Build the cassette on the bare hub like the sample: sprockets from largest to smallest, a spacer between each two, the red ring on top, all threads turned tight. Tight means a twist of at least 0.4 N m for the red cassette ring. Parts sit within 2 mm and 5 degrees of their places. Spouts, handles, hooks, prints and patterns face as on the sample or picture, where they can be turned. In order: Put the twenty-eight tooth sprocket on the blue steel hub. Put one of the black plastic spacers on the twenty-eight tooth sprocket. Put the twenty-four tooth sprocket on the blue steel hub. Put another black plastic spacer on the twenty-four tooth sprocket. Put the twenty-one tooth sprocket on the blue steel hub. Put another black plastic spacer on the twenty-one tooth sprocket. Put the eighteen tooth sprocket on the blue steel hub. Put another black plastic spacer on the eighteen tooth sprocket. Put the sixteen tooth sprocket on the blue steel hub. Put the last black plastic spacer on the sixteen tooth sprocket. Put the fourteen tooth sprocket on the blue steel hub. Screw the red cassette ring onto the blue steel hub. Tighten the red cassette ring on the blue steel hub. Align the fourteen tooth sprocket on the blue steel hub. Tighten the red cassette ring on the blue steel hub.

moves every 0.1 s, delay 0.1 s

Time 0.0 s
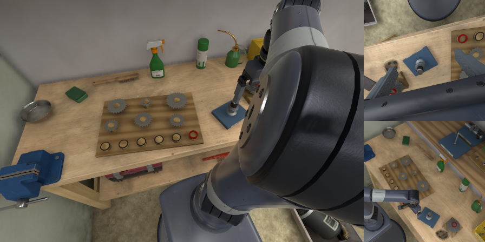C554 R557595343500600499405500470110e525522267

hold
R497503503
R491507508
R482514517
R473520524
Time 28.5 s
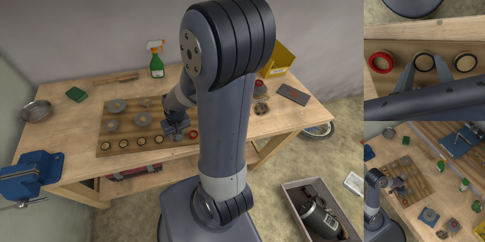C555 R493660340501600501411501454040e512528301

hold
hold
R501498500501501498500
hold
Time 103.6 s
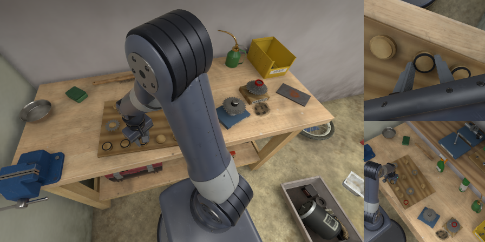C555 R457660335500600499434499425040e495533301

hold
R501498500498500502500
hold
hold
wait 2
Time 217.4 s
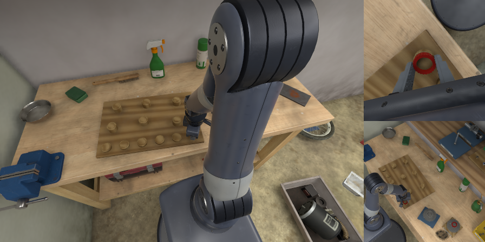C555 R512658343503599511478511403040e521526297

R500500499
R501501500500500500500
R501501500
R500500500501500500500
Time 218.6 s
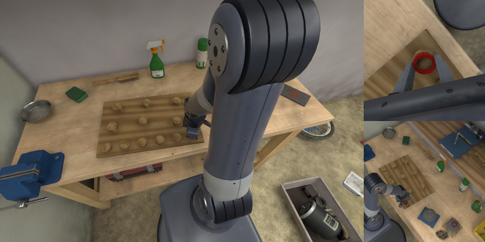C554 R515658346503599514478515404040e522525299

R500497500
hold
hold
hold
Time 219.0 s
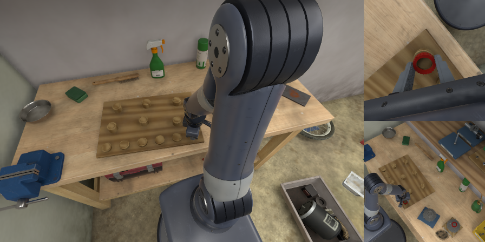C554 R514657346503599514478515404040e523525298

R500491499500497500500
R501482500500494500500
R505475503499491500500
R510474507498488499500
R518479511498485499500
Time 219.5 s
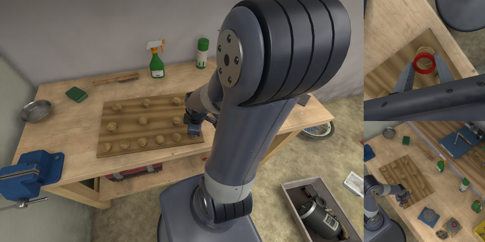C555 R513650344502599514489514402040e524523287

R524486515498483499500
R525491517498482499500
R524493517498482498500
R523493515498482498500
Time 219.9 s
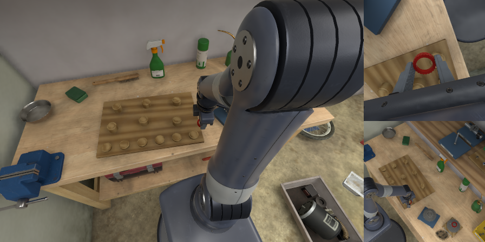C554 R525643353500599511513510401040e528523290

R523493515498482499500
R523493515498482499500
R523493515498483499500
R522493515498483499500
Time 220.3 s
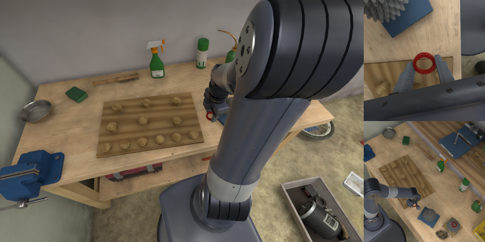C554 R535640360499600507539507408040e530524295

R522493515498482498500
R524492515498482498500
R525492516498482499500
R527492518498482499500
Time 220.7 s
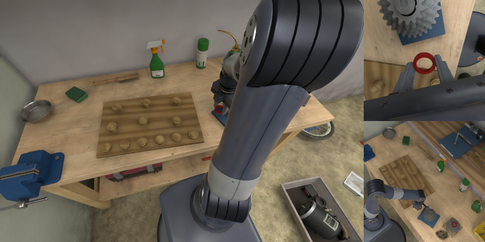C554 R545637366499600504562503421040e534525301

R528492519498483499500
R531492520499484499500
R530495520499487499500
R523501515499492499500
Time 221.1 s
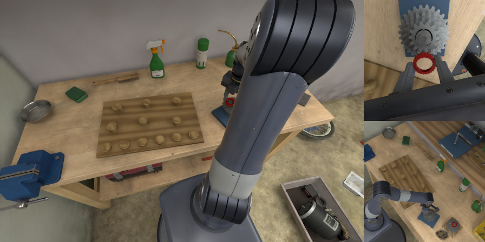C554 R557634375499600501579501439040e538528308

R513507509
R505506503
hold
hold
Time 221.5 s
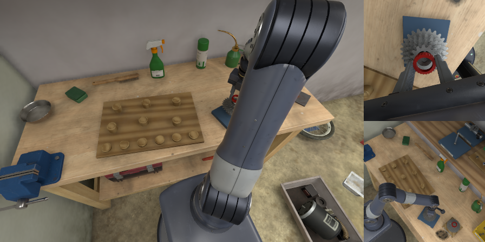C554 R562636378500600500582500443040e540530312

hold
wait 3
R499500499
hold
hold
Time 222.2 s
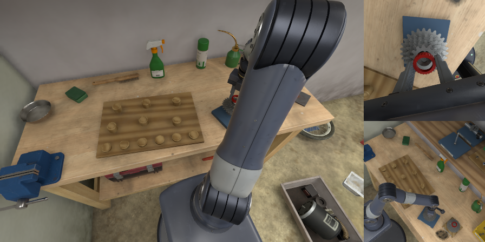C554 R562636378500600500582500442040e540530312

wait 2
R501501500
R501503500
R500503499
R500503499
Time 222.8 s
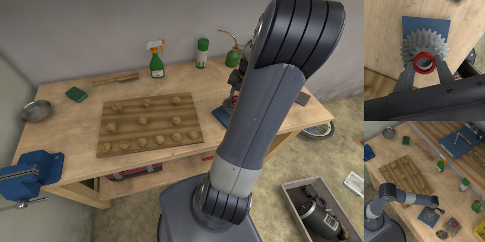C554 R562637378500600500582500442040e540530312

R500503500
R500504500
R500504499
R500503499
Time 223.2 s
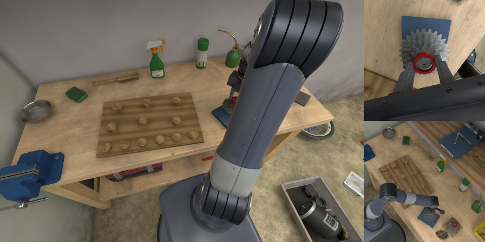C554 R562639378500600500582500442040e541531313

R500501499501500500500
hold
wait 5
R500499499500501500500
R500500499501516500500
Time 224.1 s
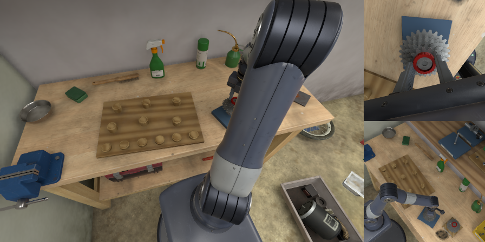C554 R562639378500600500582500442040e541531313

R500501499501535500500
R500501499500545501500
R500502499500548501500
R500501499500549501500
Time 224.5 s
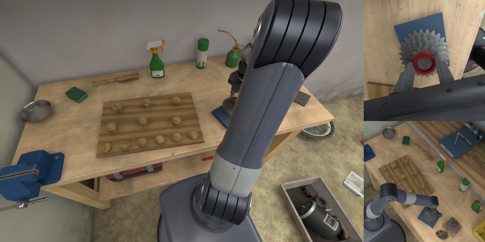C554 R562639378501600500544500410040e541531313

R500501499501549501500
R500501499501548501500
R500501499501548501500
R500501499501548501500
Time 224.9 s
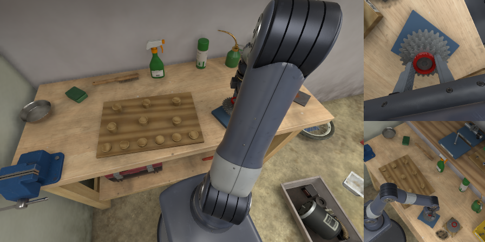C554 R562639378501600500473500404040e541531313

R500501499501549501500
R500501499501549501500
R500501499501548501500
R500501499501548501500
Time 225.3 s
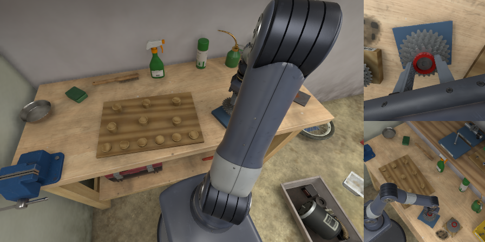C554 R562639378500600500417500445040e541531313

R500501499501548501500
R500501499501548501500
R500501499500549501500
R500501499500549501500
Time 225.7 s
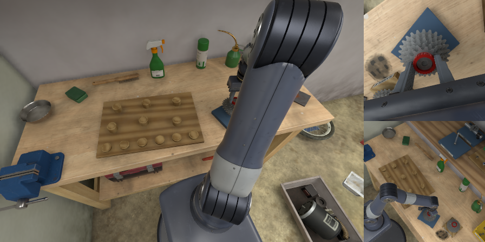C554 R562639378500600500401500512040e541531313

R500501499500549501500
R500501500500549501500
R500501500501548501500
R500501500501548501500
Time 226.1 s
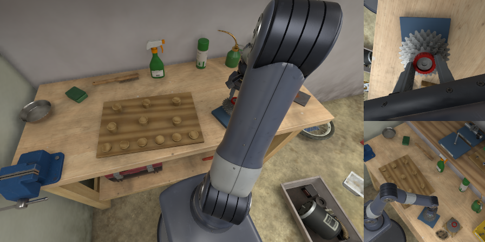C554 R562639378501600500433501575040e541531313

R500501500501549501500
R500501500501548501500
R500501500501549501500
R500501500502549501500
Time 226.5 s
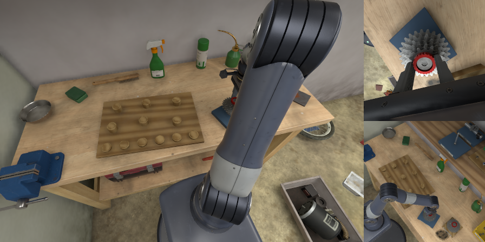C554 R562639378501600499498501600040e541531314

R500501500502549501500
R500501500502548501500
R500501500502548501500
R500501500502549500500
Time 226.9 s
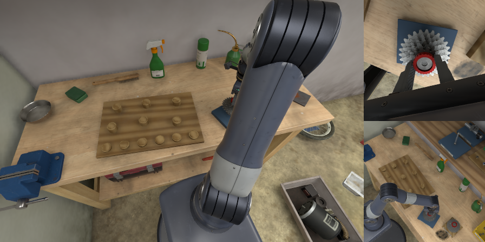C554 R562639378500600499564501577040e541531314

R500500499501549500500
R500501499501549500500
R500501499501549500500
R500501499501536500500
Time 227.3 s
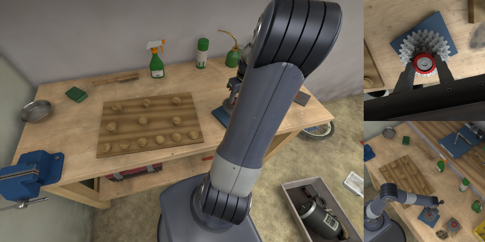C554 R562639378500600500599500515040e541531313

R500501499501517500500
hold
hold
R500500499
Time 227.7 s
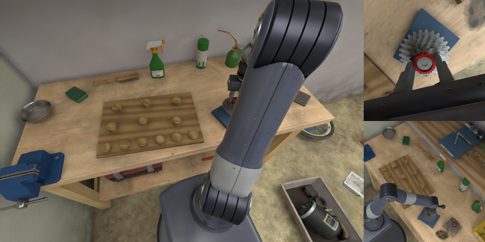C554 R562639378500600500600500491040e541531313

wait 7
R500500499500500500511
hold
hold
R500499500
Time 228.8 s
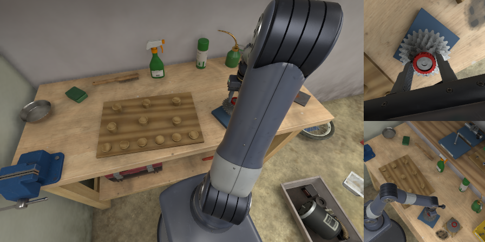C554 R562639378500600500600500491051e541531313

hold
R500499500500484500500
R501500500500463500500
R501501500500452499500
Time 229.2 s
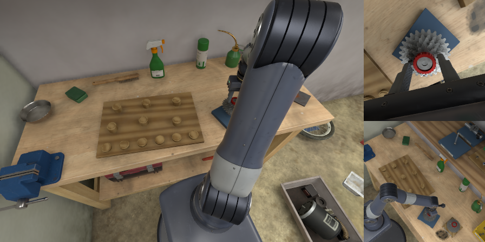C554 R562639378500600500599500517051e541531313

R501500499500448499500
R500500499500448500500
R500499499500447500500
R500499500500447500500
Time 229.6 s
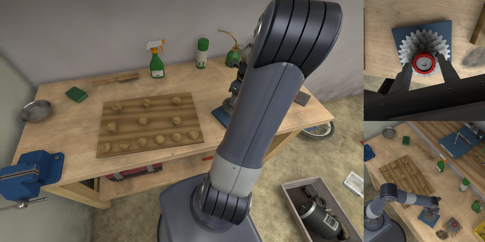C554 R562640378500600500558500581051e541531313

R500499500500448500500
R500500500500448500500
R500500499500449499500
R500500499500448499500
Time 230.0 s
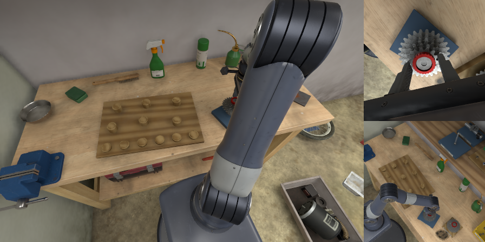C554 R562639378500600500485500599051e541531313

R500499499500448500500
R500499500500447500500
R500500500500448500500
R500500500500448500500
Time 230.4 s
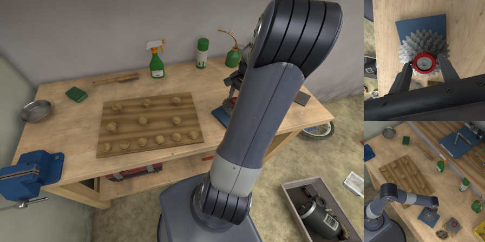C554 R562639378500600500420500560051e541531313

R500499499500448500500
R500499499500449500500
R500500499500447500500
R500500500500447499500
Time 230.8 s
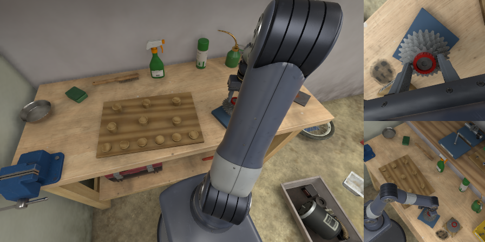C554 R562639378500600500401500487051e541531313

R500499500501448499500
R500499499500449500500
R500500499500448500500
R500500500500448500500
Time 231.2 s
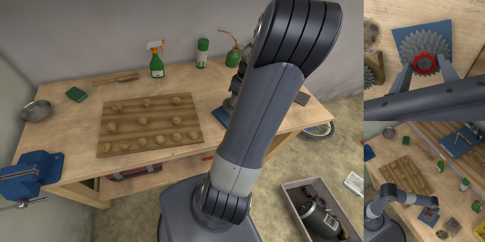C554 R562639378500600500439500421051e541531313

R500499499500448500500
R500499499500448499500
R500500499501448499500
R500500500500448500500
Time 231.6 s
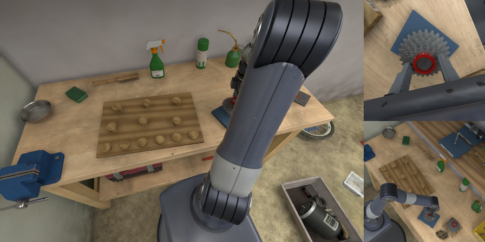C554 R562639378500600500512500401051e541531313

R501499500500448500500
R500499500500447500500
R500499499500448500500
R500500499500463500500
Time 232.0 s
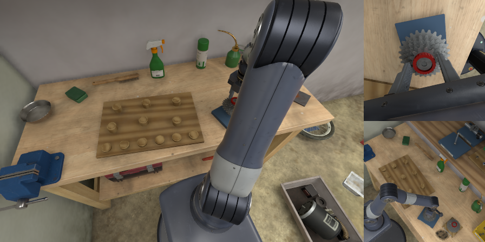C554 R562639378500600500578500438051e541531313

R500500500501484500500
hold
R500499499
R500499499500501500479
